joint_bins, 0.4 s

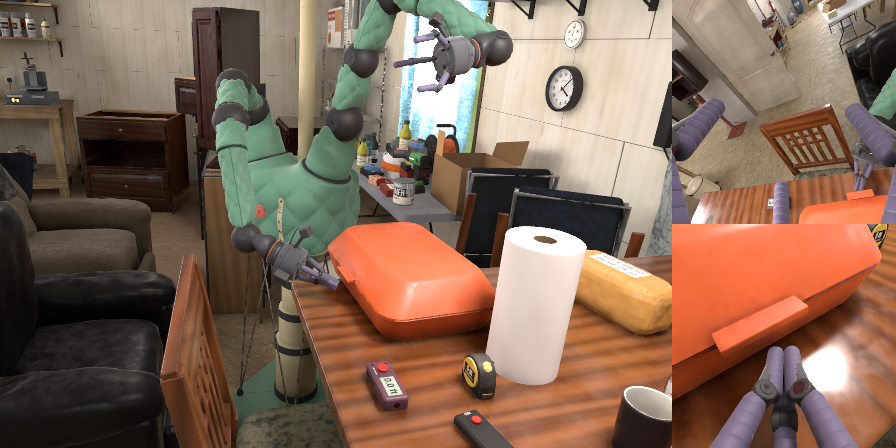R joints -29 70 43 41 82 50 8, 423 399 961, -22 91 -34, 80 37 47, 2. L joints 77 -8 2 103 67 101 56, 311 495 1467, 83 -53 -18, -55 -84 -4, 102. Torso joints 374. Camera 1349 936 1497, -81 -47 -34, -52 86 4

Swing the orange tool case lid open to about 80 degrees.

119 112 134 138 132 121 130 0 128 128 128 128 128 128 128 255 128
